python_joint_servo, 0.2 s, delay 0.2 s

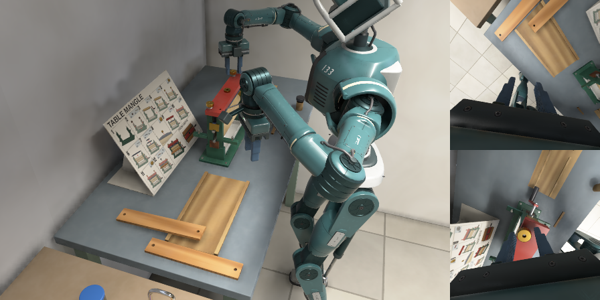R joints 95 65 -83 111 -84 100 115, 415 -300 255, 0 0 -100, -93 -38 0, 37. L joints 103 72 -79 125 -73 106 -104, 336 290 307, 0 0 -100, 34 -94 0, 40. Torso joints 479. Base. Camera 350 1136 952, 5 -79 -61, -100 -7 0
right.servo_j([1.659, 1.136, -1.451, 1.940, -1.462, 1.739, 2.002])
right.gripper.move(0.037)
left.servo_j([1.804, 1.255, -1.384, 2.190, -1.270, 1.857, -1.814])
left.gripper.move(0.040)
torso.move(0.479)
base.move(0.000, 0.000, 0.000)

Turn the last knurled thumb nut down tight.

right.servo_j([1.631, 1.132, -1.419, 1.941, -1.474, 1.754, 1.129])
left.servo_j([1.802, 1.255, -1.385, 2.190, -1.272, 1.855, -1.814])
